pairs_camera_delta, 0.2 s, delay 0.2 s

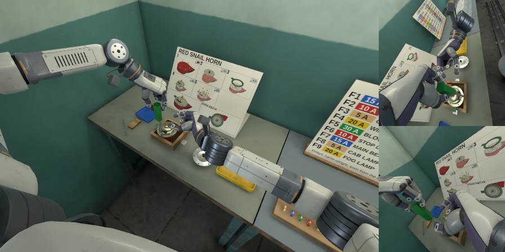R -57 -20 666, -89 -4 45, 35 -70 63, 23, tips 15 20 124, 16 73 126, 6 43 74, -10 40 66, -21 39 60. L -116 -68 653, -1 67 74, -100 0 -1, 11, tips 15 -28 124, 16 -63 126, 6 -45 63, -10 -42 56, -22 -41 51. Base. Head 24 48. Camera 646, 0 -67 -74

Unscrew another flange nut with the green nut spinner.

R: position x=+0 y=+0 z=+0 grip=+1 thumb thumb_x=+0 thumb_y=+0 thumb_z=+0 index index_x=-1 index_y=+1 index_z=+0 middle middle_x=+0 middle_y=+0 middle_z=+0 ring ring_x=+0 ring_y=+0 ring_z=+0 little little_x=+1 little_y=+0 little_z=-1 | L: position x=-2 y=-1 z=+0 rotation rx=+0.5 ry=-25.0 rz=-28.1 grip=-11 thumb thumb_x=+2 thumb_y=-19 thumb_z=-6 index index_x=+2 index_y=+19 index_z=-6 middle middle_x=+0 middle_y=+0 middle_z=+1 ring ring_x=+0 ring_y=+0 ring_z=+0 little little_x=+1 little_y=+1 little_z=+1 | base forward=+0 left=+0 turn_left=+0.0 | head pan=-0.1 tilt=+0.0
